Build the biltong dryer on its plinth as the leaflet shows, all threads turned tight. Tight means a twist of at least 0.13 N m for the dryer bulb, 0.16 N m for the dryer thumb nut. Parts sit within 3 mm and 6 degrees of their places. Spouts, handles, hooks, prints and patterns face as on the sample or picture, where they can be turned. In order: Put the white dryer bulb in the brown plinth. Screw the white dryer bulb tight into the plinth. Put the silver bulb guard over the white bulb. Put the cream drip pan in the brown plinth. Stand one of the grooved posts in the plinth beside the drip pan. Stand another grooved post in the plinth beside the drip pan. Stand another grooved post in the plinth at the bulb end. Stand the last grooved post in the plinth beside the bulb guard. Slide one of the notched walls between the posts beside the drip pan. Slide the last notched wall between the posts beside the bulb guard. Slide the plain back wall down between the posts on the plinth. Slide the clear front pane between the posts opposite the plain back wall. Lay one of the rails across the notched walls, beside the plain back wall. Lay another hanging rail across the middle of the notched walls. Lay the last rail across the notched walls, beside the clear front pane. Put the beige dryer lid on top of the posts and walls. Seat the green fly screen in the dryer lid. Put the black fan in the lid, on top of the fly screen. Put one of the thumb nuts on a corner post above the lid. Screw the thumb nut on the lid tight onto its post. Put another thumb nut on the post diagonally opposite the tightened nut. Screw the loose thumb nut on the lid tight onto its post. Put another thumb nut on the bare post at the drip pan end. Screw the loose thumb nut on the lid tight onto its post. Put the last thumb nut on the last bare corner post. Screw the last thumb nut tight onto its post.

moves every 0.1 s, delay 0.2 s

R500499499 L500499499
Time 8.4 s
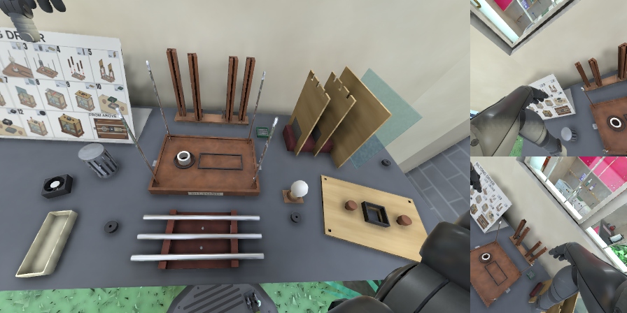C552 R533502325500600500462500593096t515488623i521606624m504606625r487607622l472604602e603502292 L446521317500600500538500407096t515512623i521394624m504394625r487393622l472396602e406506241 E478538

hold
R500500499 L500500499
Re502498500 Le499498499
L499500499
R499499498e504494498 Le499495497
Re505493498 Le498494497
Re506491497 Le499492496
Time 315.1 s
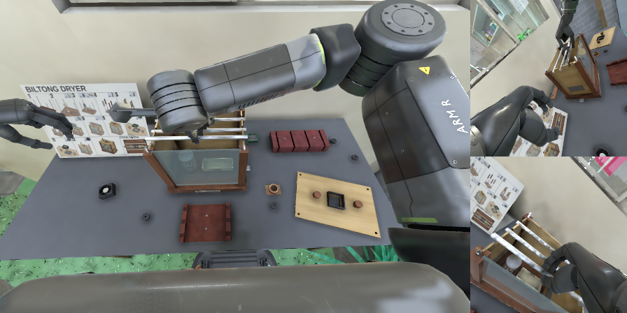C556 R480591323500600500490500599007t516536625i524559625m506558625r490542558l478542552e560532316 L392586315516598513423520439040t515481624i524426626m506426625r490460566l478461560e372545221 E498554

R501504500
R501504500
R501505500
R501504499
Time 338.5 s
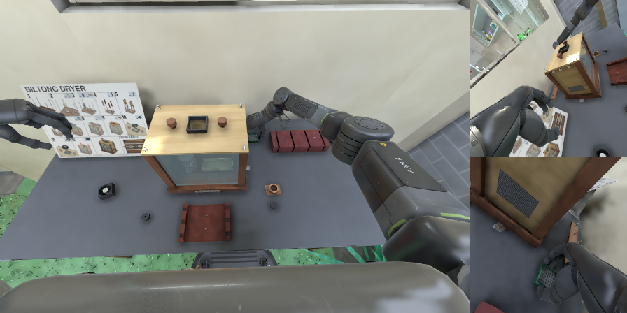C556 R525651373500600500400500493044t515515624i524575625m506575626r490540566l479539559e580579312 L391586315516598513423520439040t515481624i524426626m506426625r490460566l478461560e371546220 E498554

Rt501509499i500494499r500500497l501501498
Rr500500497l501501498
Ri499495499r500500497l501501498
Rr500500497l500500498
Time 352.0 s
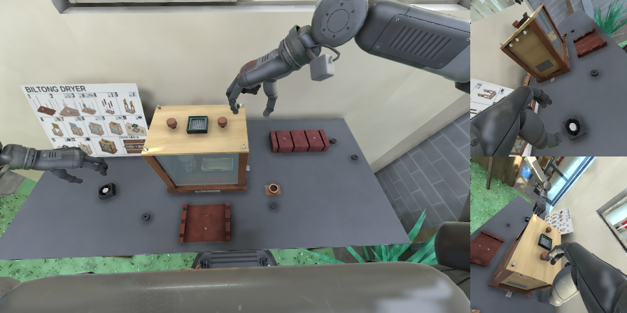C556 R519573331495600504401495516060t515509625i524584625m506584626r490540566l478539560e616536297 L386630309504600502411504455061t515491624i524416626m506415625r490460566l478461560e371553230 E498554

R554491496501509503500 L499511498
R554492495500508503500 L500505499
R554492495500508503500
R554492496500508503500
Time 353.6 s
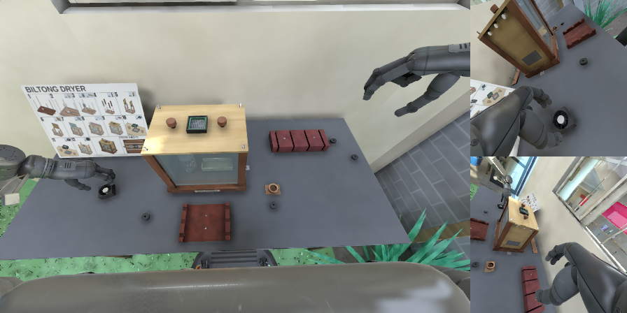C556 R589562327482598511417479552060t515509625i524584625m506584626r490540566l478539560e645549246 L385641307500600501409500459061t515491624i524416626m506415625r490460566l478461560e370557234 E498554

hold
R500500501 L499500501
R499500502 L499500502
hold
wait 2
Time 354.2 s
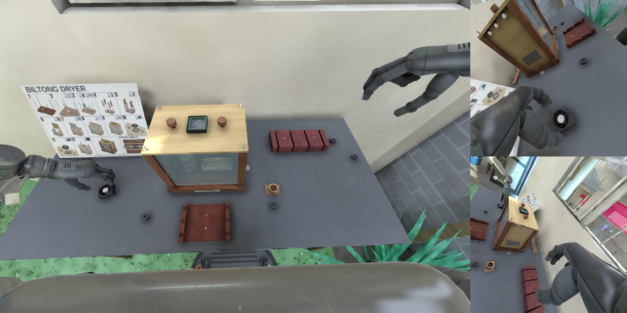C556 R588562327483598511417479551060t515509625i524584625m506584626r490540566l478539560e645549246 L385641308500600501409500459061t515491624i524416626m506415625r490460566l478461560e370557234 E498554

L499505500
L499510500499499500500
L500516500
L500518500
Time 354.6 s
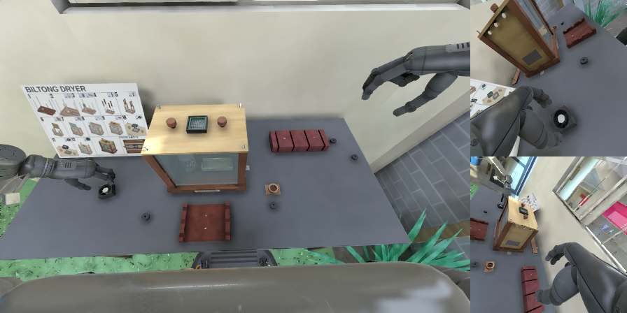C556 R588563327483598511417479552060t515509625i524584625m506584626r490540566l478539560e645549246 L385642308500600501409500459061t515491624i524416626m506415625r490460566l478461560e371558234 E498554

L500516500
L500510500
L500505500
hold
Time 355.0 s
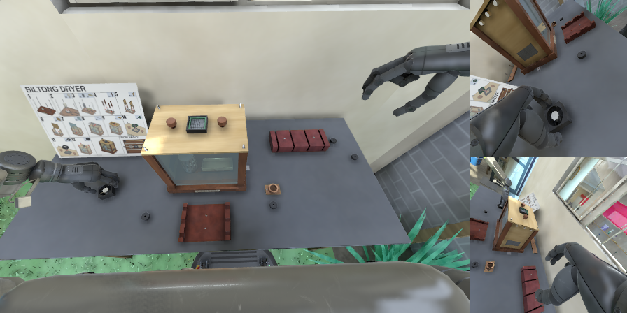C556 R588562327483598511417479552060t515509625i524584625m506584626r490540566l478539560e645549246 L384649308500600500409500458061t515491624i524416626m506415625r490460566l478461560e371561237 E498554

hold
Lt500497500i500502500m500503500
Lt500495500i500504500m500505500
Lm500505500
Lt500496500i500505500m500505500
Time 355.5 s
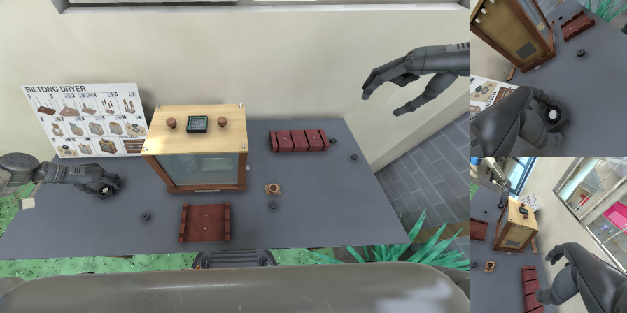C556 R588562327483598511417479552060t515509625i524584625m506584626r490540566l478539560e645549246 L384650308500600500409500458060t515491624i524416626m506416625r490460566l478461560e371562237 E498554

Lt500496500i500505500m500505500
Lt500496500i500505500m500505500
Lt500496500i500506500m500505500
Lt500501500i500506500m500502500
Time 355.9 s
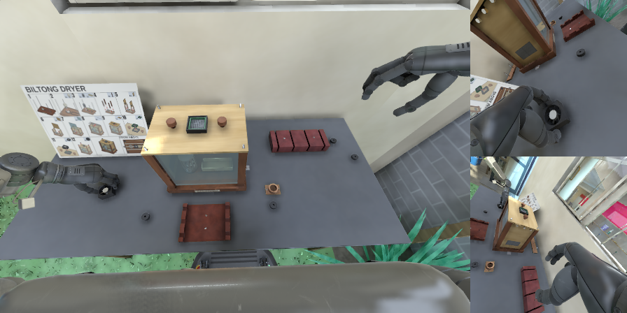C556 R588562327483598511417479552060t515509625i524584625m506584626r490540566l478539560e645549246 L384650308500600500409500458048t515485624i524422626m506422625r490460566l478461560e371562237 E498554

Lt500498500i500502500
Lt500493499i499502499m500502499r500499499l501500499
Lt501487498i499503499m500504499r500500497l501500497
Lt501487498i499505499m500505499
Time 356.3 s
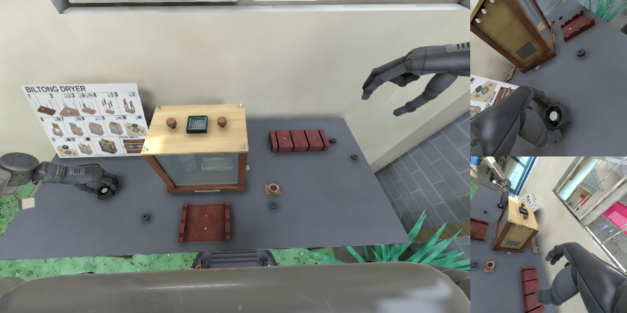C556 R588562327483598511417479552060t515509625i524584625m506584626r490540566l478539560e645549246 L384650308500600500409500458045t515486625i524426626m506425625r490460566l478461560e371561237 E498554

Lt501488498i500507499m500506498r500500497
Lr500500497l501500498
Lr500500497l501500498
Lm500506499r500500497l500500498
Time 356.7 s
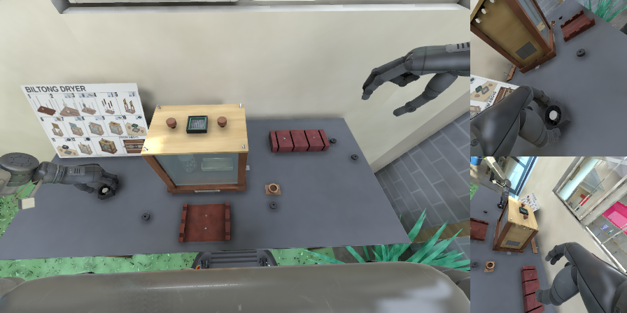C556 R588562327483598511417479552060t515509625i524584625m506584626r490540566l478539560e645549246 L384650308500600500409500458043t515483624i524425626m506425625r490460563l479461557e371561237 E498554

Lr500500497l500500498
hold
L501497500r500499497l500499498
L501494500
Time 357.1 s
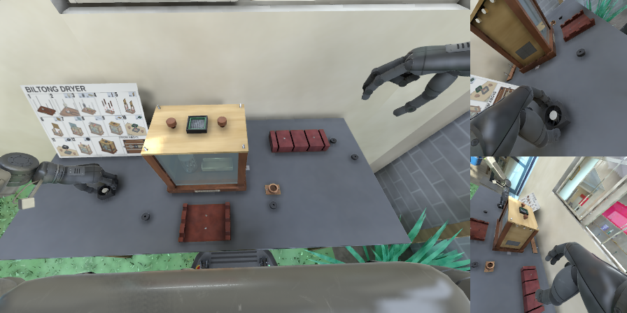C556 R588562327483598511417479552060t515509625i524584625m506584626r490540566l478539560e645549246 L384650308500600500409500458043t515483624i524425626m507426625r490460560l479461554e371561237 E498554

L500489501
L500483501r499499499l500499499
L500473500
L500465500500501500500
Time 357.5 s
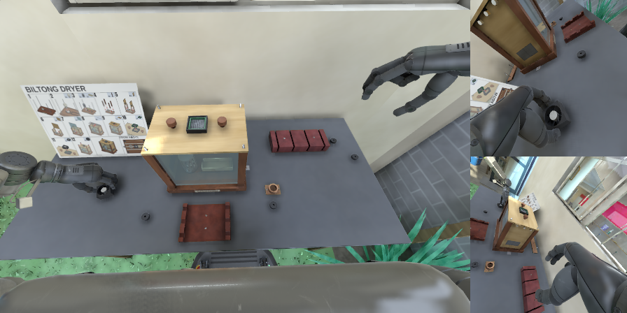C556 R588562327483598511417479552060t515509625i524584625m506584626r490540566l478539560e645549246 L384648308500600500409500458043t515483624i524425626m507426625r490459557l479460552e371560236 E498554

L501458500500502500500r500498499l500499499
L501453501500503500500
L500449501500504500500
L501448501499504500500
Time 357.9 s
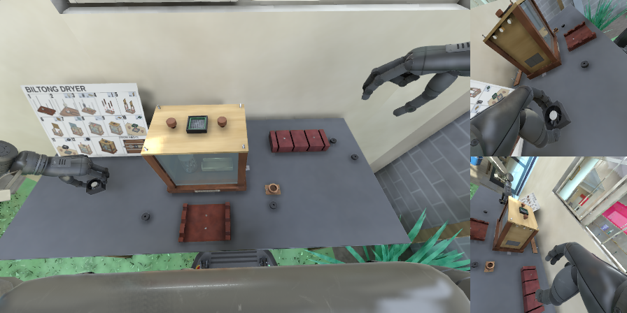C556 R588562327483598511417479552060t515509625i524584625m506584626r490540566l478539560e645549246 L385634308500600500408500460043t515483624i524425626m507426625r490458556l478458552e370555232 E498554

L504448501499504500500
L508448503500504500500
L517451505500504499500
L526456508500504499500
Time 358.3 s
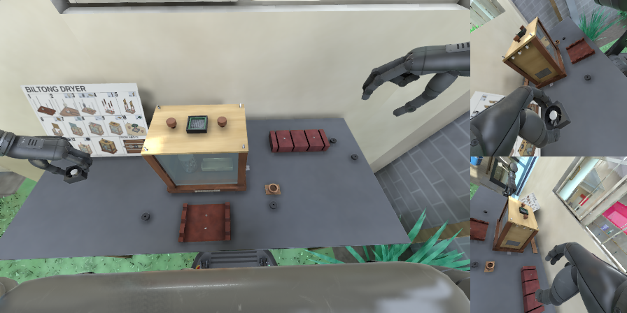C556 R588562327483598511417479552060t515509625i524584625m506584626r490540566l478539560e645549246 L385611308499600500406499465043t515483624i524425626m507426625r490457556l478458551e370551228 E498554

L535465510499504500500
L542471512499504500500
L545479514500504500500
L548484514500504500500e503507528
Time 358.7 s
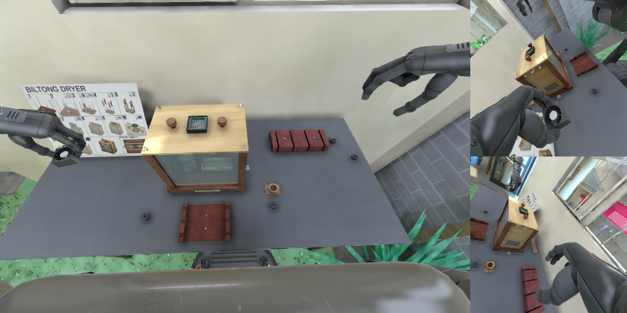C556 R588562327483598511417479552060t515509625i524584625m506584626r490540566l478539560e645549246 L396592311500600500404500471043t515483624i524425626m507426625r490457556l478458551e370552232 E498554

L549487514500504499500
L550486514500503499500
L549487514500503500500
L549487514500504500500
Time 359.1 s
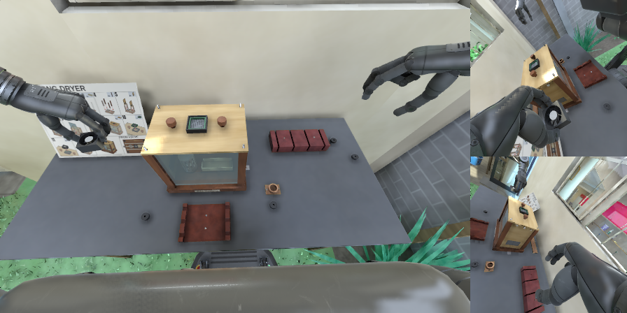C556 R588562327483598511417479552060t515509625i524584625m506584626r490540566l478539560e645549246 L416584317500600500403500477043t515483624i524425626m507426625r490457556l478458551e371555244 E498554

L549486513500504499500
L549486513500503499500
L548487513501503500500e521498539
L549487513501504500500e525495540
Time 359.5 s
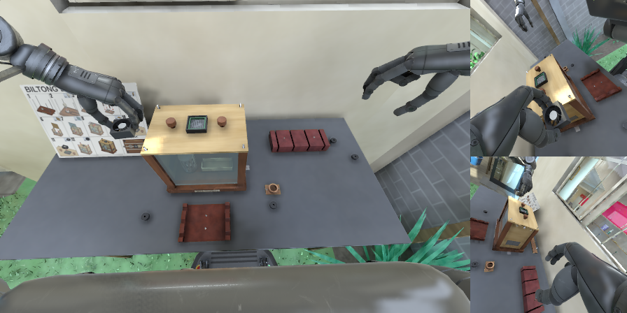C556 R588562327483598511417479552060t515509625i524584625m506584626r490540566l478539560e645549246 L438578324500600499402500483043t515483624i524425626m507426625r490457556l478458551e377558262 E498554

L547487513500504500500e527495538
L545488512500503499500e528495535
L541490511500503499500e527495530
L535495510501503500500
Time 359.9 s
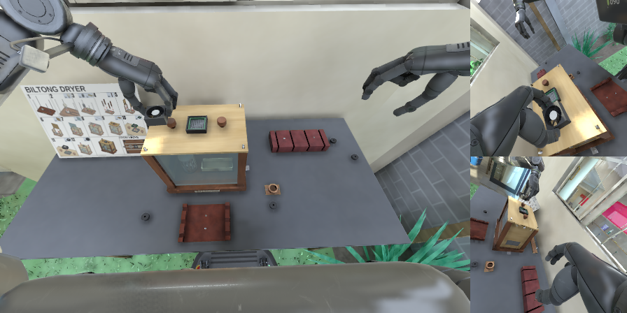C556 R588563327483598511417479552060t515509625i524584625m506584626r490540566l478539560e645549246 L459573330499600499401499488043t515483624i524425626m507426625r490457556l478458551e387556280 E498554

L525506506501503500500
L514515503
L506516501500501499500
L501513500500501499500
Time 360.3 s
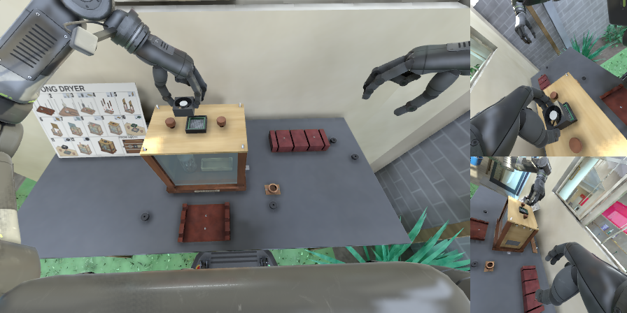C557 R588562327482598511417479552060t515509625i524584625m506584626r490540566l478539560e644549246 L475571334499600500400499493043t515483624i524425626m507426625r490457556l478458551e397555291 E498554

L499508499
L499504499500501500500
L499501499
Lt502488499
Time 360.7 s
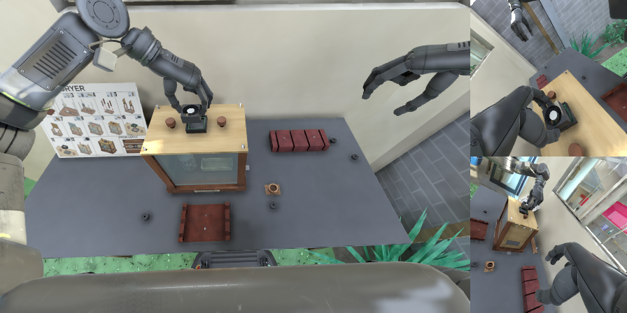C557 R588562327482598511417479551060t515509625i524584625m506584626r490540566l478539560e645549246 L477577335500600500400500494043t515483624i524425626m507426625r490457556l478458551e398558291 E498554

hold
hold
hold
hold
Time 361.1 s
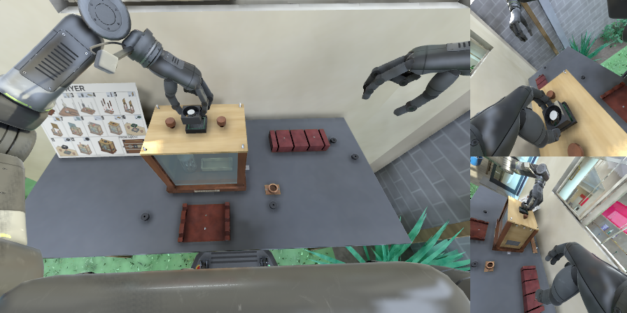C557 R588562327482598511417479552060t515509625i524584625m506584626r490540566l478539560e645549246 L477578335500600500400500495043t516483624i524425626m507426625r490457556l478458551e398559291 E498554

L498499499
hold
L498499499
hold
hold
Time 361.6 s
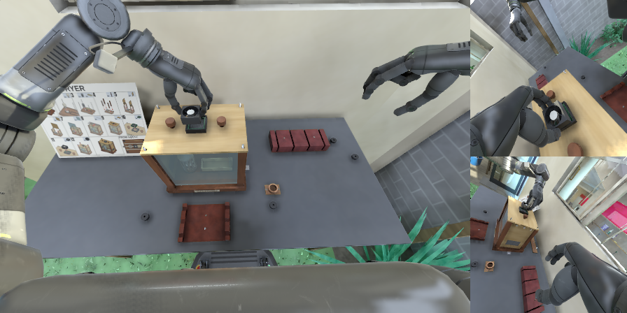C557 R588562327482598511417479552060t515509625i524584625m506584626r490540566l478539560e645549246 L477578335500600500400500495043t517483625i524425626m507426625r490457556l478458551e398559291 E498554

L499499499
L501500499t500487498
L503500499501501501500
L504501499501502501500
L503502499
L501504499500501500500
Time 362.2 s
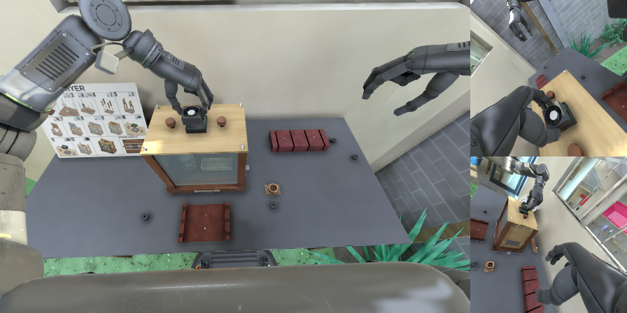C557 R588562327482598511417479552060t515509625i524584625m506584626r490540566l478539560e645549246 L477578335499600500400499495043t516483625i524425626m507426625r490457556l478458551e399559292 E498554

L500504499
L499504500
L499504500
L499504499
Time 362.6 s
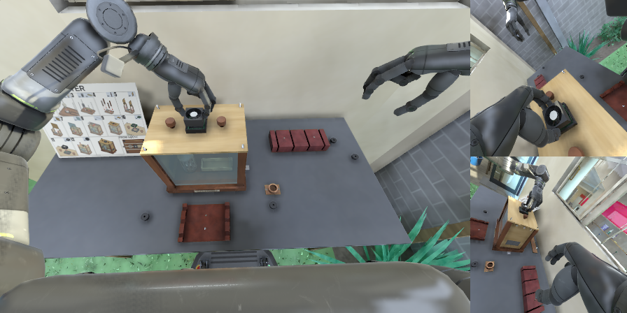C557 R588562327482598511417479552060t515509625i524584625m506584626r490540566l478539560e645549246 L479580335499600500400499497043t516483625i524425626m507426625r490457556l478458551e399559292 E498554

L499505499
L499505499
L499504499
hold
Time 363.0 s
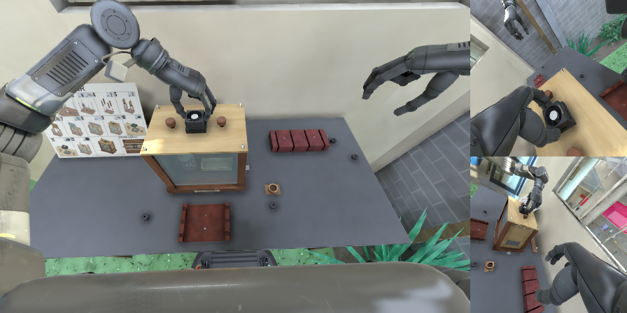C557 R588562327482598511417479552060t515509625i524584625m506584626r490540566l478539560e645549246 L479582335499600500400499497043t516483625i524425626m507426625r490457556l478458551e399561292 E498554

L499499499
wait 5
L498500500t500490498i499505499m500505499
Lt500496500i500502500m500502500
Lt500501500i500499500m500499500
Lt500501500
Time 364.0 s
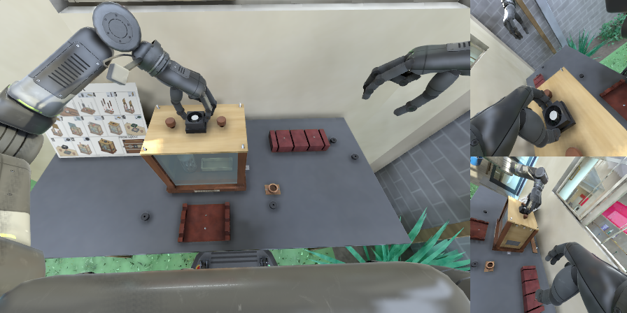C557 R588562327482598511417479552060t515509625i524584625m506584626r490540566l478539560e645549246 L479583335499600500400499497043t516484624i524426625m507426625r490457556l478458551e399561292 E498554

Lt500501500i500498500m500498500
Lt500502500i500498500m500498500
Lt500504500i500495500m500495500
L499499499t500507500i500492500m500492500r500501502l500500503
Lt499505500r500502506l501502505
Lr500501504l501503506
Lr500503504l500501503
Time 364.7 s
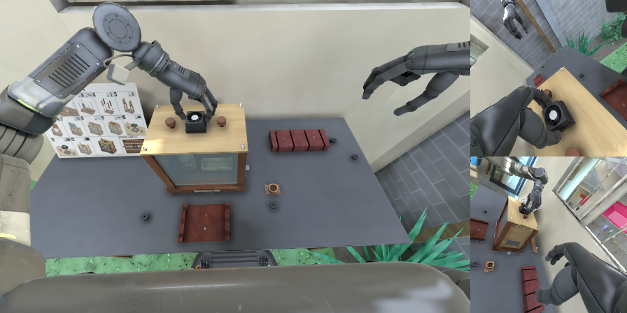C557 R588562327482598511417479552060t515509625i524584625m506584626r490540566l478539560e645549246 L478583335499600500400499497054t516489625i524419626m507420625r490457556l478458551e399561292 E498554

Lr500502504l500500502
Ll500500502
hold
Lr500499501
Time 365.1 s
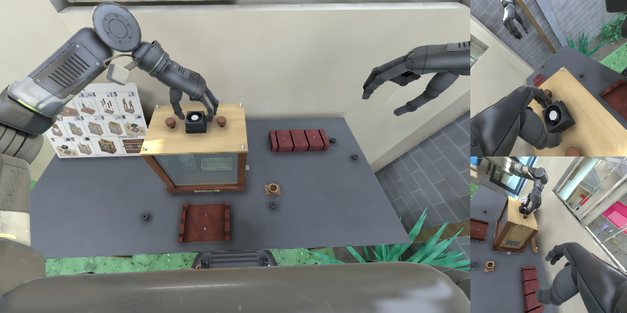C557 R588562327482598511417479552060t515509625i524584625m506584626r490540566l478539560e645549246 L479583335499600500400499497061t515492625i524416626m507416625r490461562l478460557e399561292 E498554

Lr500499501l501500501
L499494499r500499501
L499489499
L499482499r500500501l500501501
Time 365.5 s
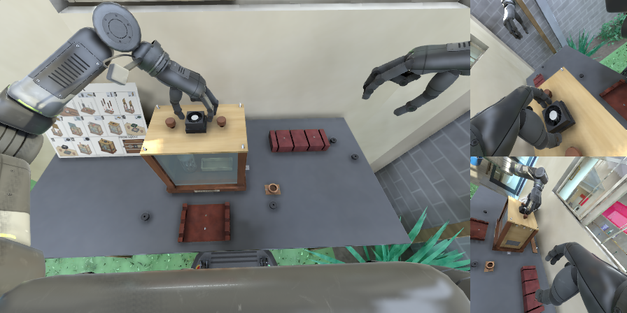C557 R588562327482598511417479552060t515509625i524584625m506584626r490540566l478539560e645549246 L478583335499600500400499497061t515492625i524416626m507416625r490460565l479460559e399561292 E498554

L499478500
L499480500
L499486499
L498492499
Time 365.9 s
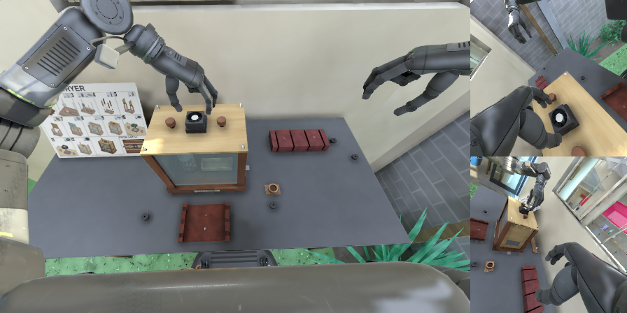C557 R588562327482598511417479552060t515509625i524584625m506584626r490540566l478539560e645549246 L479575335499600501400499497061t515492625i524416626m507416625r490460566l479461560e400558293 E498554

hold
hold
hold
Lt500501500i499497500m499502499
Lt500506501i497491501m498517492
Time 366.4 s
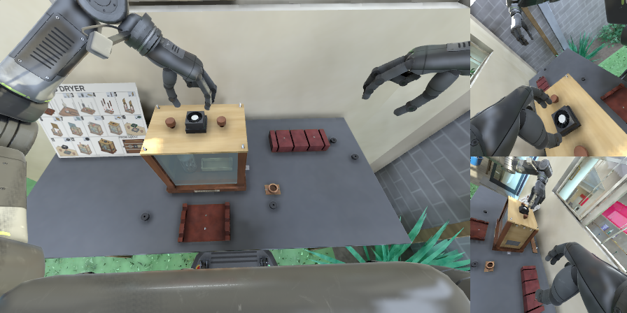C557 R588562327482598511417479552060t515509625i524584625m506584626r490540566l478539560e645549246 L478572335499600500400499497061t515492625i524416626m507416625r490460566l479461560e400556293 E498554

Lt500514500i494484500m498533476
Lt500517498i493483498m500535459
Lt500514498i494489497m502523459
hold
hold
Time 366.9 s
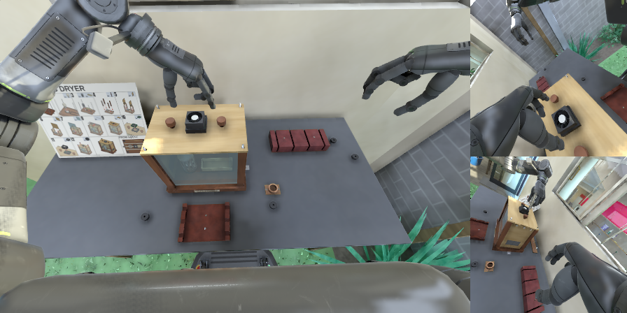C557 R588562327482598511417479552060t515509625i524584625m506584626r490540566l478539560e645549246 L478572335499600500400499497066t515504625i519399626m505448601r490460566l479461560e400556293 E498554

Lm500500497
hold
hold
L494500494t500491502i499505501
L488502488500499500500t500485502i499511501
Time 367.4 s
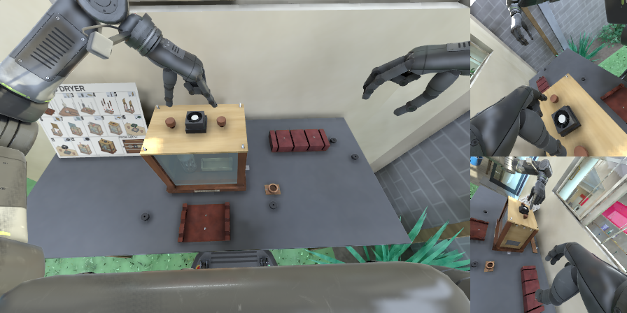C557 R588562327482598511417479552060t515509625i524584625m506584626r490540566l478539560e645549246 L478572335499600500400499497070t515512623i515398625m506457575r490460566l479461560e400556293 E498554

L478503479500498500500t500485501i500510500
L471504471500497499500t500489500
L466506466500497499500t500491499i500507499
L463507464500497500500t500489500i500511500e465500457
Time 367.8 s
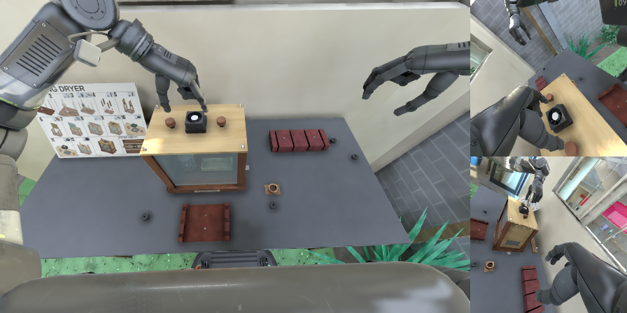C557 R588562327482598511417479552060t515509625i524584625m506584626r490540566l478539560e644549246 L473573330499600501400499496051t515499625i515409626m506456574r490460566l479461560e395557288 E498554

L463507463499497500500t500488500i500512500
L463507463499497500500t500490500i500511500
L464507464499497500500t500497500i500503500m500500499r500500499l500500499
L463507464499497500500t500502500i500502500m501500500r500499500
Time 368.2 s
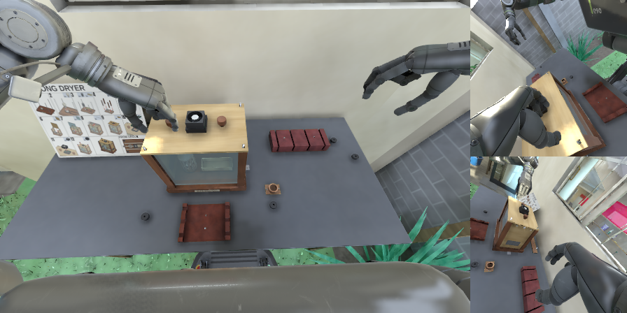C557 R588562327482598511417479552060t515509625i524584625m506584626r490540566l478539560e645549246 L459576314499600501400499490034t515487625i515419626m506456574r490460566l479461560e381558269 E498554

L464508465500497500500t500498500i500502500m501500500
L464512465500497500500i500506499m500500499
L467519467499496500500t500498500i500502500m499500500l501500500
L470528471499496500500t500497500i500503500
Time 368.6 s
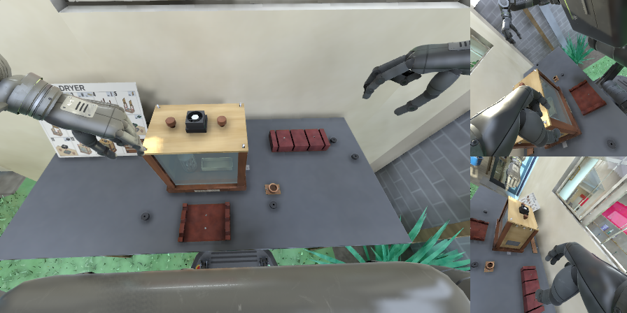C557 R588562327482598511417479552060t515509625i524584625m506584626r490540566l478539560e645549246 L444580298500600501401500486028t515484625i515424626m507456574r490460566l478461559e371554242 E498554

L477537478499496500500t500499500i500499500m500500501
L484544485500496500500i500499500r500501500
L490549493500496500500
L495550498500496500500
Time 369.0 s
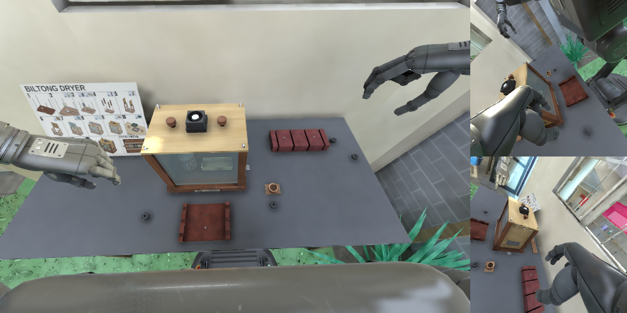C556 R588562327482598511417479552060t515509625i524584625m506584626r490540566l478539560e645549247 L431592285500600500402500480023t515480625i515427625m506457574r490459566l479461559e372543216 E498554

L499551500500497500500
L500551501500497500500
L500550501500497500500
L500548501500497500500
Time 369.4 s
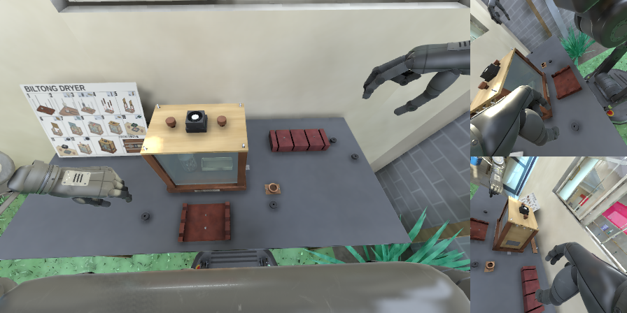C556 R588562327482598511417479552060t515509625i524584625m506584626r490540566l478539560e645549246 L429614283500600500403500474023t515480625i515426625m506457574r490460566l479461559e372541215 E498554

L500542500500497500500
L500534500
L500523501501499501500
L500515501
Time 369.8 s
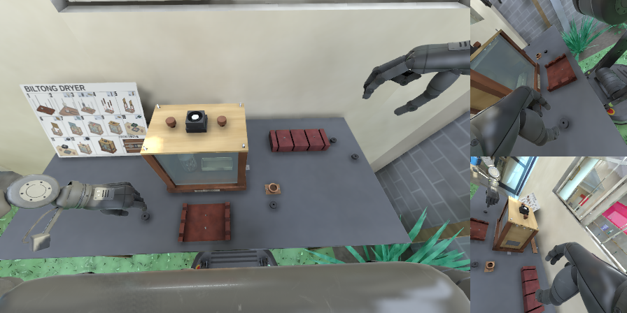C556 R588562327483598511417479552060t515509625i524584625m506584626r490540566l478539560e645549246 L429635283501600500405500470023t515480625i515426625m506457574r490460566l479461559e371547223 E498554

L500506500500499500500
hold
hold
hold
